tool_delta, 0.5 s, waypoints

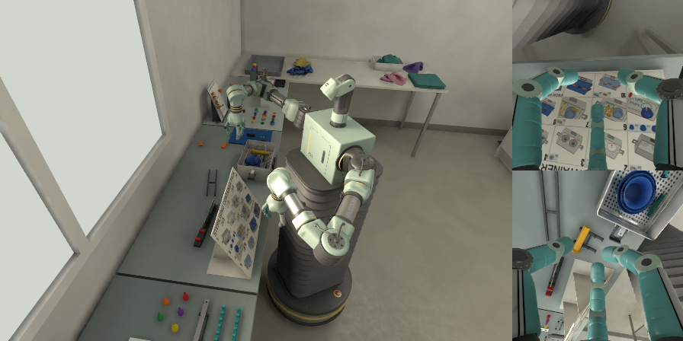R -88 847 1348, 0 100 -1, 95 0 -30, 29, tips 0 -40 146, 12 7 147, -12 7 147. L 104 904 825, 4 99 17, 27 15 -95, 53, tips 0 35 147, 29 -17 147, -30 -17 147. Base. Camera 1143, 1 63 78, 100 -2 0

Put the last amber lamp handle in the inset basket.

R457493572500500371499i500500500m499500500 L500500500500500500501t500500499i501500500m499499500 B500500500
